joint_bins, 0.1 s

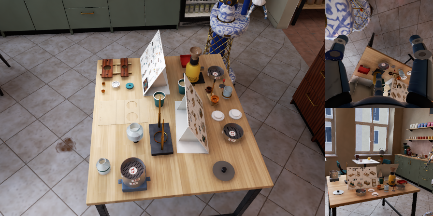R joints -84 -6 -47 108 -4 76 18, 344 187 1117, 1 1 -100, 94 34 1, 142, tips 0 -82 147, 71 41 147, -71 41 147. Torso joints 510. Base. Camera 2216 -101 2106, -63 -13 -76, -23 97 2

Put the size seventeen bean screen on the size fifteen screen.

128 127 129 128 127 128 129 255 128 128 128 128 128 128 128 128 128 128 128 144 117
